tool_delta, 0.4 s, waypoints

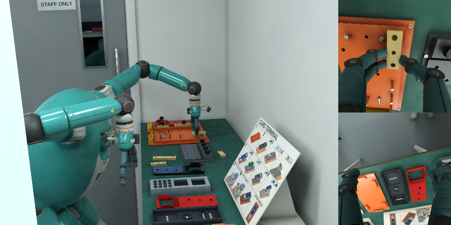R -159 549 1333, 0 100 1, 12 -1 99, 126, tips 0 -75 146, 12 74 147, -12 74 147. L 119 664 2128, 2 100 4, 7 4 -100, 17, tips 0 15 143, 12 -19 146, -12 -19 146. Base. Camera 720, -1 25 97, 100 4 0

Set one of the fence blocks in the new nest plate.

R498501500500500500500 L499499505500498500485t500470482i500529487m500530486 B500500500
